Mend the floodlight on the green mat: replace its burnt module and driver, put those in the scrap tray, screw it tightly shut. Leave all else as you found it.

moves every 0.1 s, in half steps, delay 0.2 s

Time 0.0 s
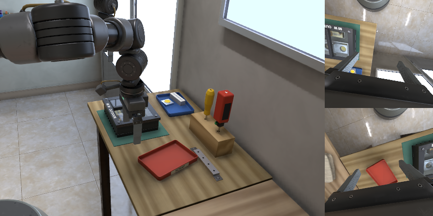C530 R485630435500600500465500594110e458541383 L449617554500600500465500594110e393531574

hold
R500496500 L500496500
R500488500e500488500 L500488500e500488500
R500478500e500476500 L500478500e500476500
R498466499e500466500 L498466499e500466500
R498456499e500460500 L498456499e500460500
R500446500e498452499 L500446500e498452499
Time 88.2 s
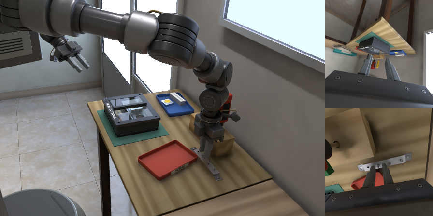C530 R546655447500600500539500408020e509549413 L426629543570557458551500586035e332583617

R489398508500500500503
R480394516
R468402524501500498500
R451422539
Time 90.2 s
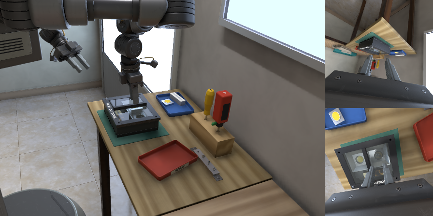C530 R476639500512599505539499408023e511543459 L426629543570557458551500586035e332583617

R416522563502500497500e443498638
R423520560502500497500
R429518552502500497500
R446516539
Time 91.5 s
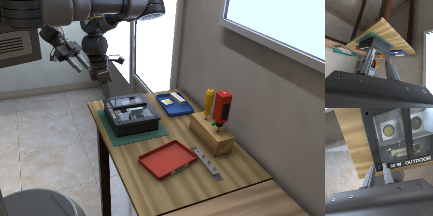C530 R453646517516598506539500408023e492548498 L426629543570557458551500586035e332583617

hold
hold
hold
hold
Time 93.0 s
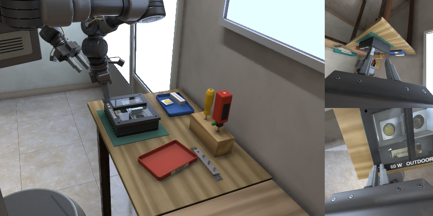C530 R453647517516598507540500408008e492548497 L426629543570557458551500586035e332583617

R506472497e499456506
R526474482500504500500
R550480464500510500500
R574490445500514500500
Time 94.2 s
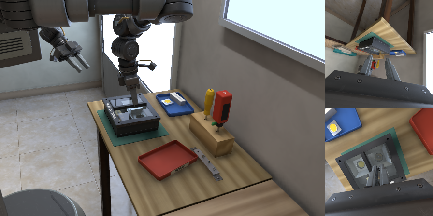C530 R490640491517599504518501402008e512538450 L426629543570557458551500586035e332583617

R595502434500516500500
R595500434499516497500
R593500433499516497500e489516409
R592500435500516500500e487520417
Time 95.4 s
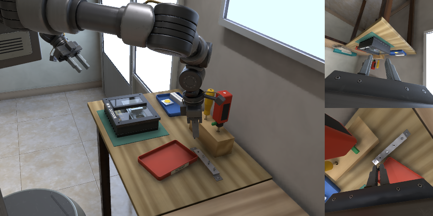C530 R541651455517599499489501401008e509547410 L426629543570557458551500586035e332583617

hold
hold
hold
hold
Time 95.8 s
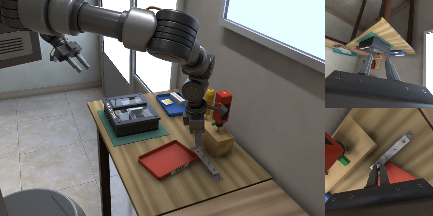C530 R541654455517599499489501401008e509548411 L426629543570557458551500586035e332583617

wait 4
R507504499498500499500
R512508500
R510512499
R505512498
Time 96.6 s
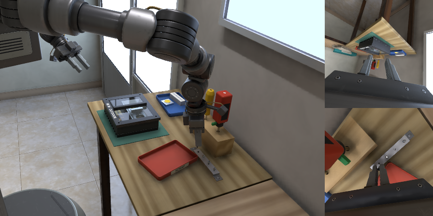C530 R543655455518598498489500401008e509549412 L426629543570557458551500586035e332583617

R501514498
R500512500
R500512500500502500500e503500511
R500512500
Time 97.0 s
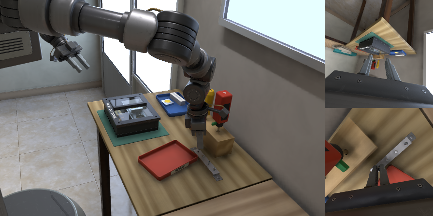C530 R543658455517598498489500401008e509550413 L426629543570557458551500586035e332583617

hold
hold
R500500500
hold
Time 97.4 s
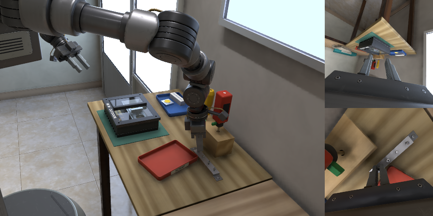C530 R543659455517598498488500401008e510550415 L426629543570557458551500586035e332583617

hold
hold
R500506500
R500510500
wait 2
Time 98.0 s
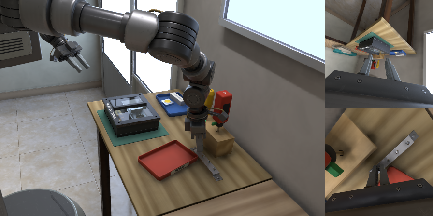C530 R543660455517598498488500401008e510551415 L426629543570557458551500586035e332583617

R498500499
hold
hold
R500500500
R500500500500500500512
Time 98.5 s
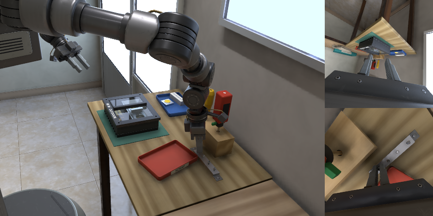C530 R543661455517598498488500401008e510551415 L426629543570557458551500586035e332583617

hold
hold
hold
hold
hold
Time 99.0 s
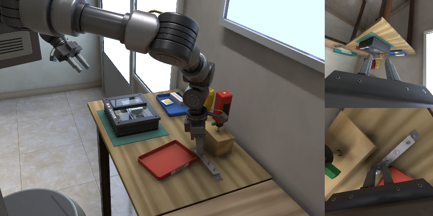C530 R543661455517598498488500401020e510551415 L426629543570557458551500586035e332583617

hold
hold
hold
R500486500
R496472503
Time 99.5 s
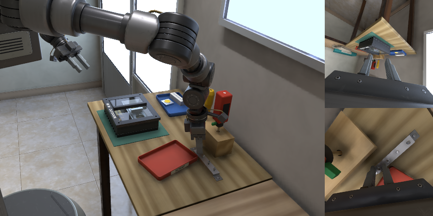C530 R543661455517598498488500401020e510551415 L426629543570557458551500586035e332583617

R475460507499496502500
R452456512500492504500
R423464519501490507500
R401476525500488509512
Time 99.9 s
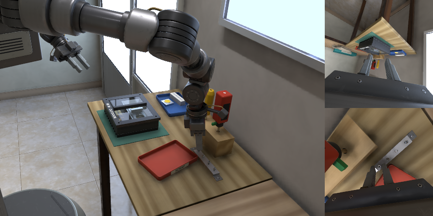C530 R539654456516599498490500400020e509548412 L426629543570557458551500586035e332583617

R392484529499486511500
R391488530499484511500e506492515
R392490533499484511500
R393490539499484511500
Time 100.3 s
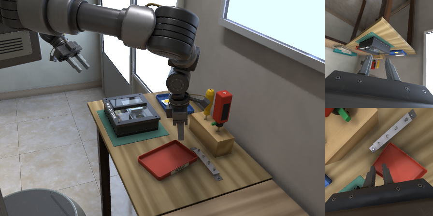C530 R521650460511599499498499400030e509546411 L426629543570557458551500586035e332583617

R399488549500482509500
R407486560500480509500
R416484572501478507500e515492591
R425484580499478506500
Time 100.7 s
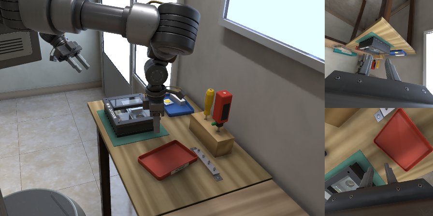C530 R500647469505600500511499401032e512546422 L426629543570557458551500586035e332583617

R436484590499478506500
R444484595500478504500
R454484589501478503500
R465484582499480502500
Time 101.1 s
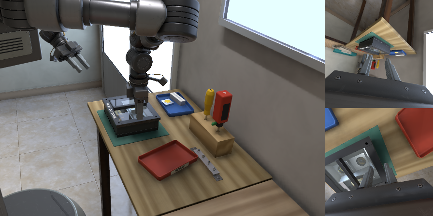C530 R485644486501600500526499403032e513545445 L426629543570557458551500586035e332583617

R477488565499486502500
R485492547500490500500
R493496524
R498498508
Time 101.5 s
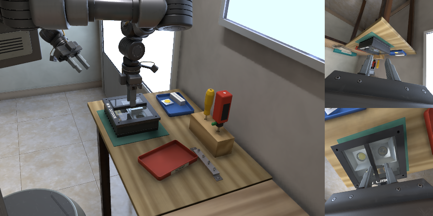C530 R479642501500600499538499407032e510544460 L426629543570557458551500586035e332583617

hold
hold
hold
R499520497502500501500e501506498
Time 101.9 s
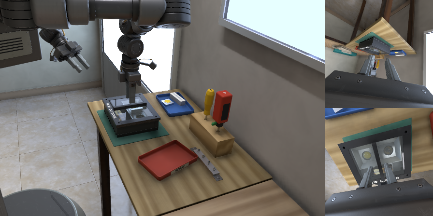C530 R478641503500600499539499408032e510544461 L426629543570557458551500586035e332583617

R499538497e501520498
R501540498
R500530500
R500518500
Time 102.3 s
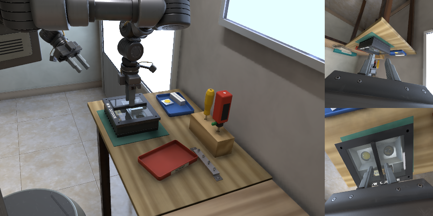C530 R478646503500600500539500408032e510547461 L426629543571557458551500586035e332583617

R500506500
hold
R499500497500500500468
hold
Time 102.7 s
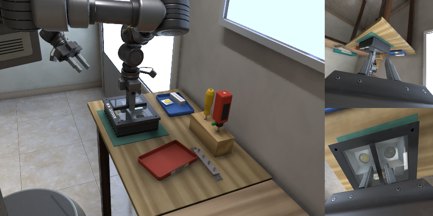C530 R478649503500600500539500408032e510549461 L426629543571557458551500586035e332583617

R500500500
hold
hold
hold
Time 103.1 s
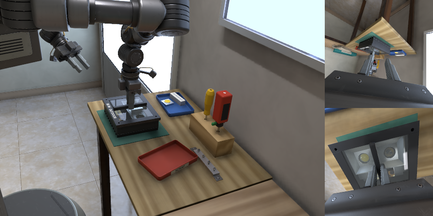C530 R478649503500600500539500408012e510549461 L426629543570557458551500586035e332583617

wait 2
R500482500
R496466503
R483460513500510500500
R467466525500522500500
R454478536500530500500
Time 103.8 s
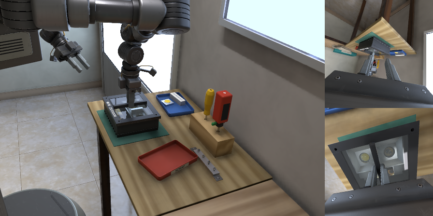C530 R478645503500600500539500408011e510546462 L426629543570557458551500586035e332583617

R448486544500536500500
R444490546500538500500
R444490546500538500500
R444490546502538501500
